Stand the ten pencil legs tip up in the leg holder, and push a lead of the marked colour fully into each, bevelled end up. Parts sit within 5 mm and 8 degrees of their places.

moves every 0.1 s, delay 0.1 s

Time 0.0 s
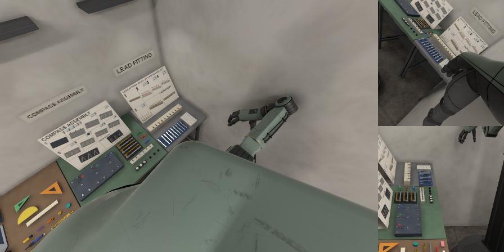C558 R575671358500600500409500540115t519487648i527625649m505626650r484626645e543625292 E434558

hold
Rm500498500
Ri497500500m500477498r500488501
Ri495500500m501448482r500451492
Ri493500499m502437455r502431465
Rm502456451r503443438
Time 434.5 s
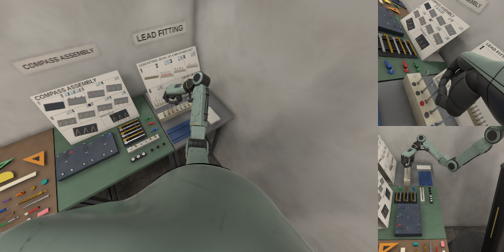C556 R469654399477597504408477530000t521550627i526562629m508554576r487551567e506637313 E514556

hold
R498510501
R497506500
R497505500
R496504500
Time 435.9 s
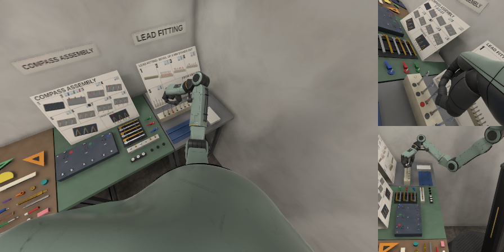C556 R468654399477597504408477530000t521550627i526562629m508554576r487551567e505637313 E514556

R498514501
R499514501
hold
R500514502
R501514502
R501514502
R501514502
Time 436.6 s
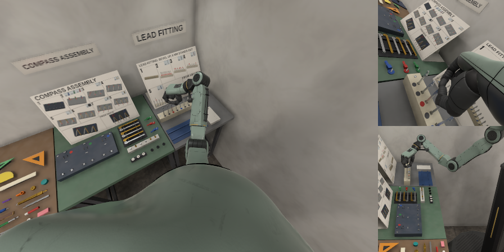C556 R469654399477597504408477530000t521550627i526562629m508554576r487551567e506637313 E514556

hold
hold
hold
hold
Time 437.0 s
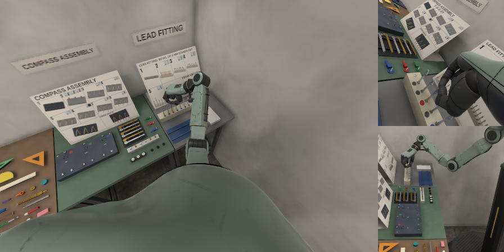C556 R469654399477597504408477530000t521550627i526562629m508554576r487551567e506637313 E514556

R499506501t505520488i504481488
R500499500t504516491i503485491m500500499r500501500
R503489497500500500500t503512494i502489494
R508481493503500500500t503511495i502490495
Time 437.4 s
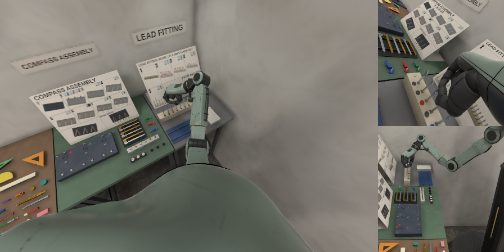C556 R470653398477597503408477531000t521550628i525562629m508554575r487552567e506637312 E514556

R516486493509500498500t502507496i501494497m500500502r500499502
R524499496515500497500t502499499i500502500m500498509r500497508
R532510500522500496500t501494500i499507501m500499509r500499508
R539515502527500495500i499507501m500499510r500497508
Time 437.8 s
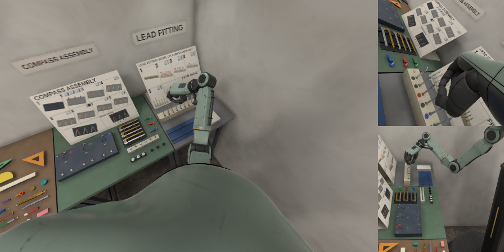C556 R478649397480596521407475527000t522548628i525564630m508553581r487550573e508640308 E514556

R543517501529500494500r500499506
R543517501529500494500m500499504
R541517502529500494500m500500502
R540517502528500494500
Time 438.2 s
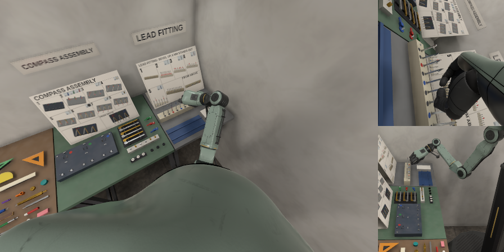C556 R497656399487579560405474515000t522544628i524570631m508552589r487549580e513650292 E514556

R538516502526501494500
R535515502525501494500
R531517501524500495500
R527519501522500496500
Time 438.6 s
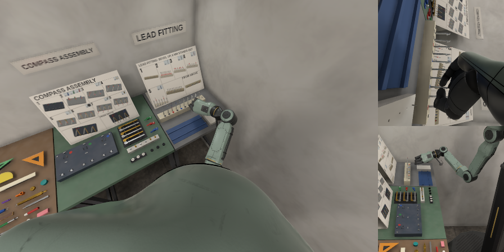C556 R513661401493551586403478505000t522543628i524570631m508552589r487549580e514656278 E514556

R522521501520501496500
R513519501516501497500
R504516500510501498500
R501510500505500499500
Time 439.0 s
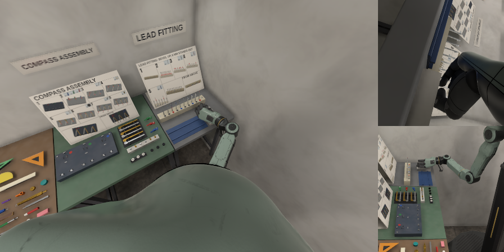C556 R521669402495526596402481500000t522543628i524570631m508552589r487549580e515657273 E514556

hold
hold
hold
R499502499
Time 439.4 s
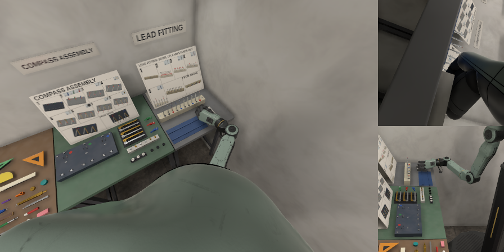C556 R521670402495524597402481499000t522543628i524570631m508552589r487549580e515657272 E514556

R499505499
R500507500
R500506500
hold
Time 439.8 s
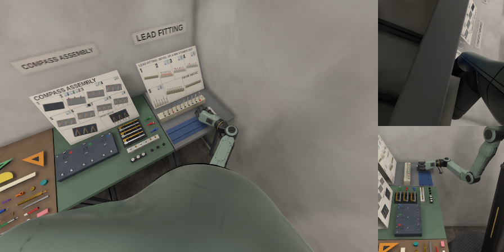C556 R521672402495524597402481499000t521544628i524570631m508552589r487549580e515657272 E514556

R500502500t501499501
Rt501501501i500498500
Rt502504501i501495500
Rt502505500i501495500
Ri501495500
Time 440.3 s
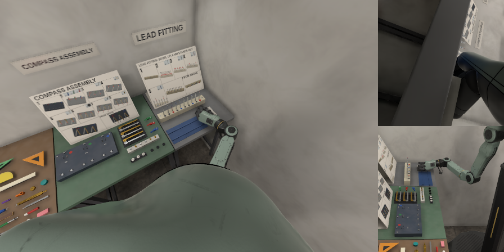C556 R521672402495524597402482500000t521545629i525567631m508552589r487549580e515657272 E514556

Rt501500499i500499499
Rt501503498i500497498m500500499r500500498
Rt502505497i501495497m500499496r500500496
hold
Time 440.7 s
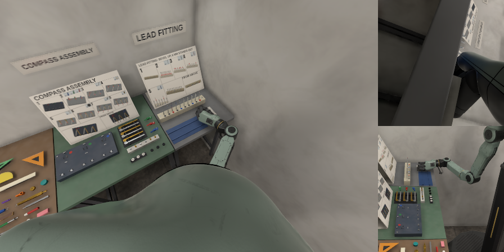C556 R521672402495524597402482500000t521548628i525563630m508552589r487549579e515657272 E514556

Rm500500496r500500496
Rm500500496r500500497
R499499500m500500496r500500497
R499495499499500500500m500500496r500501497
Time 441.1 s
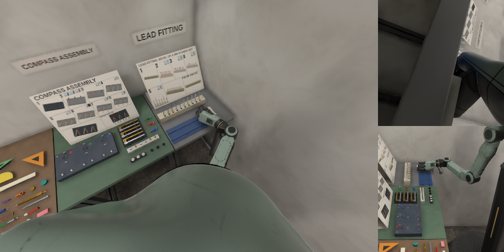C556 R521672402495524597402482500000t521548628i526562629m508552583r487549574e515657272 E514556

R498487498496500500500
R498480496493500501500t501503499i500499500m500500497r500501497
R498478496491501501500m500501498
R498482497491500501500t501502499i499500500m500501500r500501499
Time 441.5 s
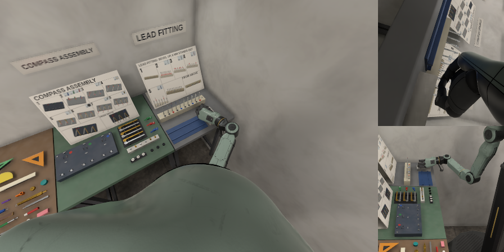C556 R521667401495531595402481501000t522548628i526562630m508552579r487550570e515658272 E514556

R499490499495500500500m500501502r500500501
R500497500r500500502
Ri500499500m500500502r500499502
hold
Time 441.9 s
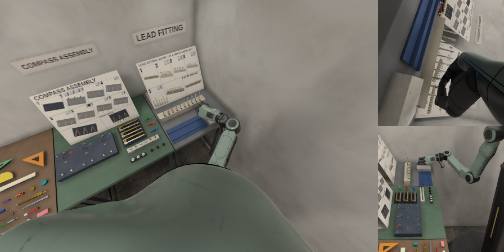C556 R520663400496537593402481503000t522549628i525562630m508553580r487550571e515657273 E514556

R499500499
R493498499499500500500r500500501
R486495498498500500500
R474491495497500501500m500500501
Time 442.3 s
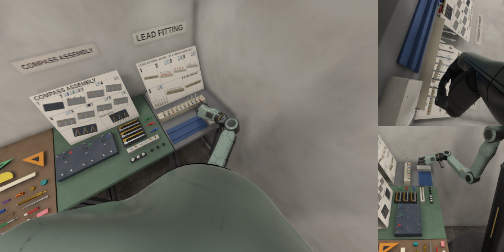C556 R518662400496538592402481503000t522548628i525562630m508553581r487550572e514657273 E514556

R464487492495500501500
R457485490494499500500
R454484490494499500500
R453484491494500501500
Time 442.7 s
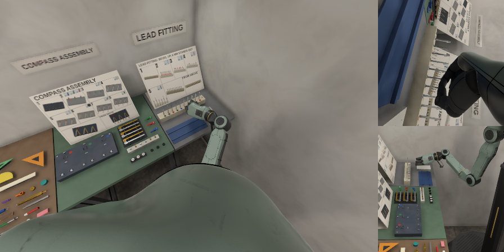C556 R502657396495545589402481504000t522548628i525562630m508553582r487550573e510659269 E514556

R454484490494500501500
R454484490494499501500
R454484491494499501500
R457486494494499501500
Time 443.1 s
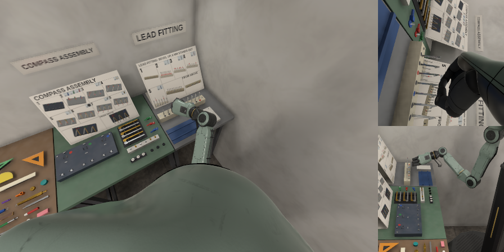C556 R481650392495554584402481507000t522548628i525562630m508553582r487550573e504660268 E514556

R462490499494499501500
R469496511494500501500m500500499
R478503520494500501500
R488507518496499501500r500500499
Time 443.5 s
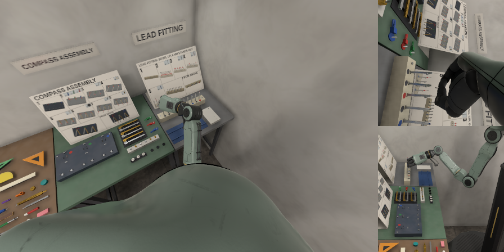C556 R466648394495561579402481509000t522548628i525562630m508553581r487550573e501658273 E514556

R495508509498499500500t501503499i501498499
R499505503m500501498r500501498
Rt500502500i500499500m500500499
R500500500t500502499r499500500
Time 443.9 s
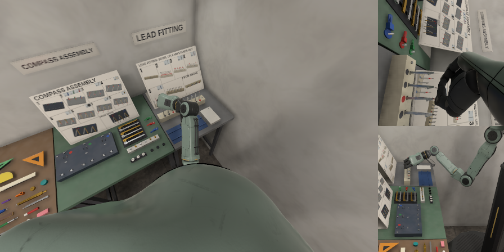C556 R463650397494564577402481509000t522549628i526562630m508553580r487550571e499657278 E514556

Rm500500501r500499501
Ri500498499m500500501
R499500500r500500501
R498501500m500500501r500500501
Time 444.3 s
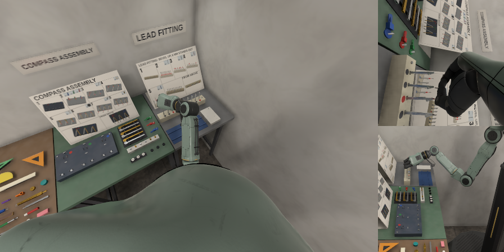C556 R463650397494564577402481508000t522549629i525562630m508553581r486550572e499657278 E514556

hold
R499502500
hold
R500501500
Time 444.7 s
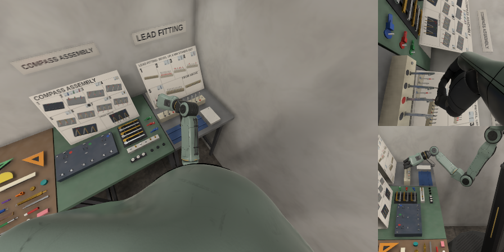C556 R463651397494564577402481508000t522549629i525562630m508553581r486550573e499657278 E514556

hold
R500501501500500501500
R500500500503500502500
R500500498508500503500
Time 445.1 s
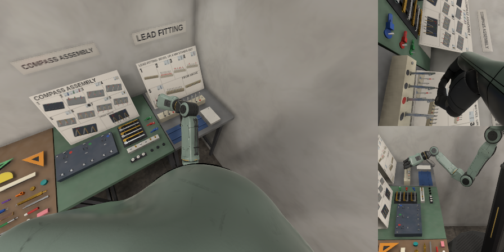C556 R463651397494563577402480508000t522549628i525562630m508553581r486550573e499657278 E514556

R501500497512501504500
R501501496515501505500
R501501496517500506500t501503499r500500499
R502502496518501506500i501497499m500500499
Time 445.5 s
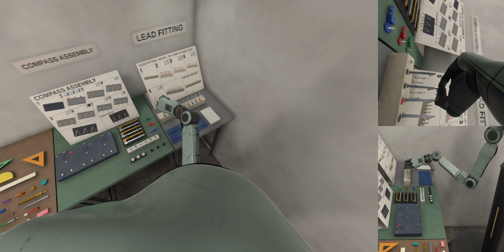C556 R463651397490547588404472504000t522549628i525562630m508553581r486550573e500659269 E514556

R502502496517501506500t501503498m500500498r500501498
R501502495516501505500
R501503496516501505500t501504498
R501503497515501505500
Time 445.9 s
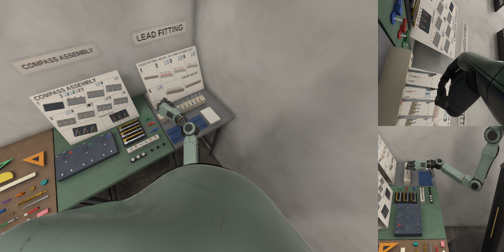C556 R463650395488523597407464497000t522549629i526562630m508553580r486551571e500661259 E514556

R502502498509501503500m500500501r500500501
R501502499
hold
hold
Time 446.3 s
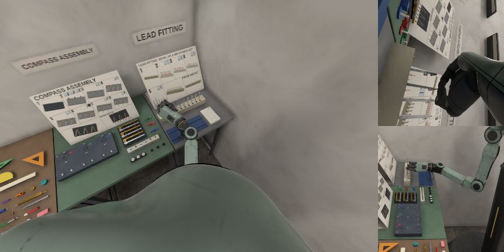C556 R463650394489512599408461494000t522549629i526562630m508553580r486551571e500662256 E514556

hold
R500501500
R499500500
R498501499
hold
Rm500500499r500500499
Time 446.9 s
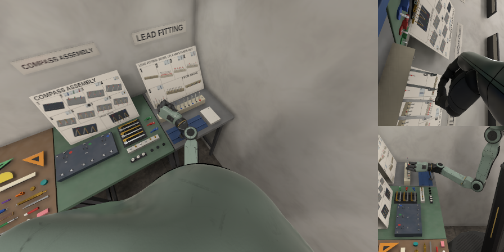C556 R463650394489512599408461494000t522549629i526562630m508553580r486551571e500662255 E514556

R500500500
Rt501503499i500498499
Rt501502499
R500501500m500500501r500499501
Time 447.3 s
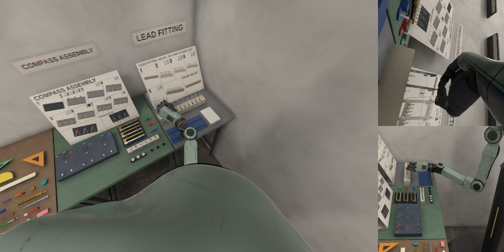C556 R463650394489512599408461494000t522549629i526562630m508553579r486551571e500662255 E514556

R500502500
Rm500500502r500499502
R500501500r500500501
R499501500t501503498i500497499
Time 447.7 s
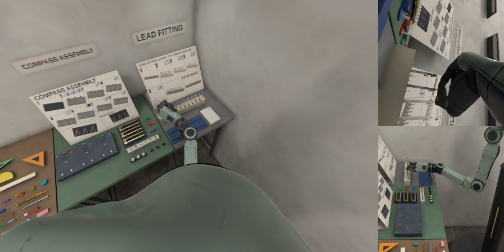C556 R463650394489512599408461494000t522549629i526562630m508553581r486550572e500662255 E514556

R498501499t501504498i500497498m500500499r500501499
Rm500500498r500501498
hold
hold
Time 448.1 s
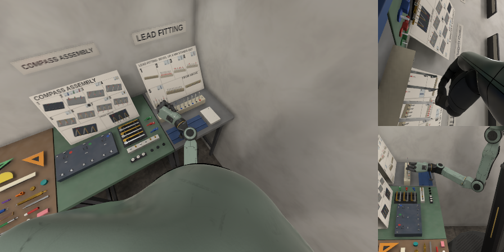C556 R462650394489512599408461494000t521549629i525562630m508553580r486550571e500662255 E514556

R500500500498500503500
R501500501496500507500
R502500501495500509500
R502500501494500510500
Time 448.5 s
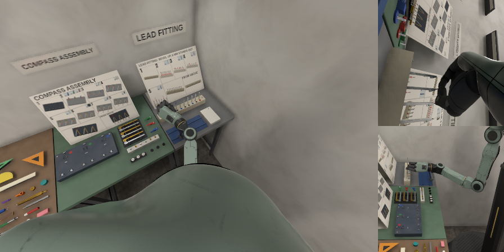C556 R462650394488514598410456496000t521549629i525562630m509553580r486551570e500662255 E514556

R502500501494500510500
R502500501495500509500
R501501501497500505500r500500501
hold
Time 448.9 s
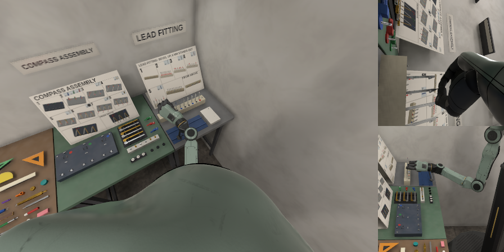C556 R463650394485521597417444500000t521550629i525562630m509553580r486551570e500662255 E514556

Rm500500501
R500501500500500500500
hold
hold
R499500500
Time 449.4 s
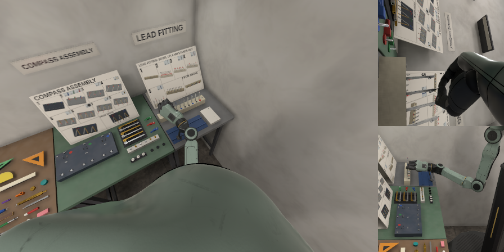C556 R463650394485522596418442500000t521550629i525562630m509553580r486551571e500662255 E514556

R499499500
hold
Rt501503498m500500499r500500499
R501499501t501502499i500498499
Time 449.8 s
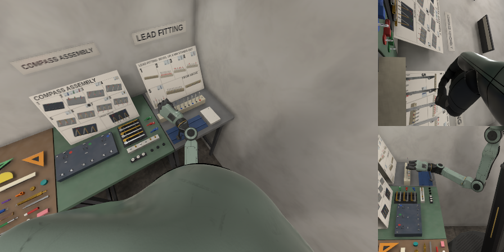C556 R463650394485522596418442500000t521550629i525562630m509553580r486551571e500662255 E514556

R502500501m500500501r500499501
hold
hold
hold
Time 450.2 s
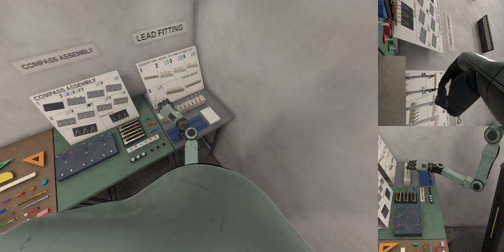C556 R464650395485522596418442500000t521550629i525562630m509553581r486550572e500662255 E514556

hold
R500499500
hold
R500499500
hold
R499499500
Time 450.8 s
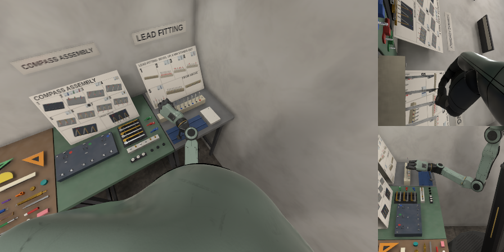C556 R464650395485522596418442500000t521550629i525562630m509553581r486550572e500662255 E514556

R498500499
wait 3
R500500500
R500499500
hold
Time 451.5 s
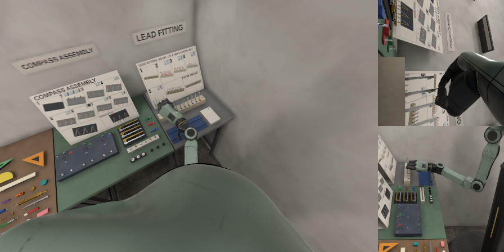C556 R463650394485522596418442500000t521550629i525562630m509553581r486550572e500662255 E514556

R501500500
hold
hold
hold
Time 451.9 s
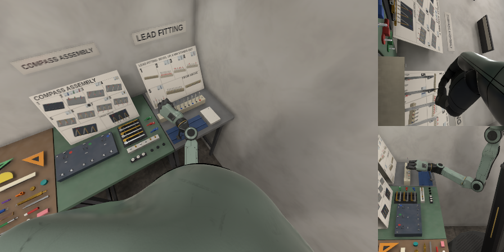C556 R463650394485522596418442500000t521550629i525562630m509553581r486550572e500662255 E514556

hold
hold
R500501500
hold
R500501500
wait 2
R500498500t501503498i501497499
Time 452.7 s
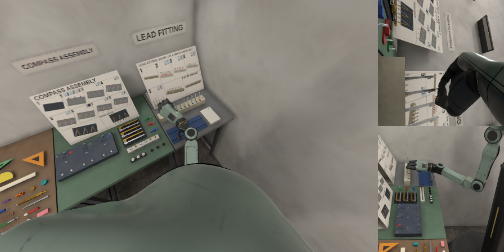C556 R463650394485522596418442500000t521550629i525562630m509553581r486550572e500662255 E514556

R500496500498500500500m500500499r500501499
R500495500494500498500m500500498
R499497499491499497500t501502498i500498499m500500499
R499497498489499496500m500500501
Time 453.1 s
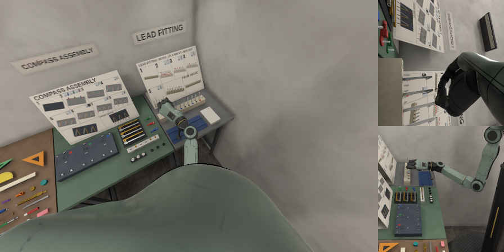C556 R463649394485528595417444503000t522549629i526562630m509553580r486551571e500662256 E514556

R500498498487500496500r500499501
R500499498486500496500
R500499498486500496500
R500499498486500496500
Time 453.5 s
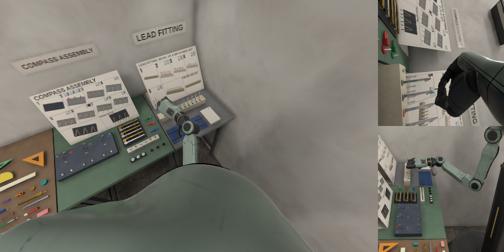C556 R463649393487546588414451513000t521549629i525562630m509553581r486550572e500661259 E514556

R500499498487500496500t501504498i500498499m500500499r500500499
R500499498489500497500t501503499
R500499499492500497500m499500500r500501500
R500500500495499498500r500500501
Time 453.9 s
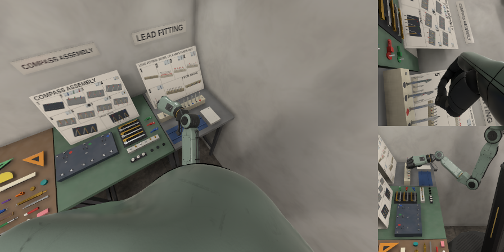C556 R463650392490562578411459522000t521549629i525562630m509553580r486550571e500660265 E514556

Rm500500501
Rm500500501
hold
R499500499
R497500497
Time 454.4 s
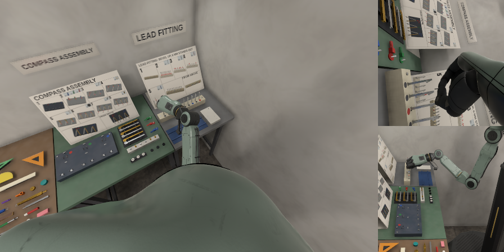C556 R463650392490564576411461522000t521549629i525562630m508553581r486550572e500660268 E514556

R496500495
R497500496
hold
hold
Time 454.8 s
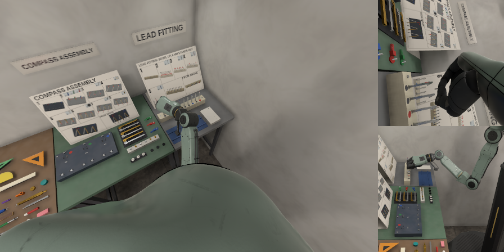C556 R462650390490564576411460522000t521549629i525562630m508553581r486550572e500660266 E514556

hold
hold
R500499507
R501499513
R502501515
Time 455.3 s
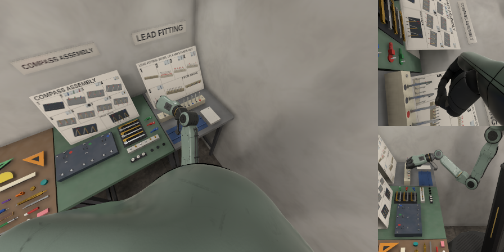C556 R462649392490564576411460522000t521549629i525562630m508553581r486550572e500660267 E514556

R501502514
R500501508
R500500502
hold
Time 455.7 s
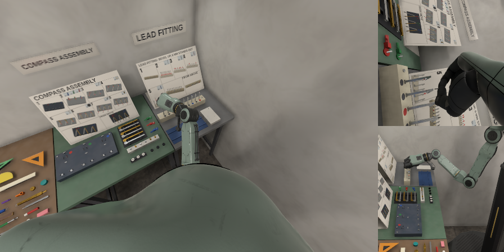C556 R462650397490564576411460522000t521549629i525562630m508553581r486550572e500659272 E514556

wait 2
R501501499
R501502499
R500502500
hold
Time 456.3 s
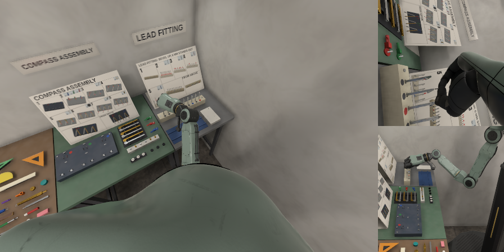C556 R463651396490564576411460522000t521549629i525562630m508553581r486550572e500659271 E514556

hold
R500501501
hold
R500501500503501501500
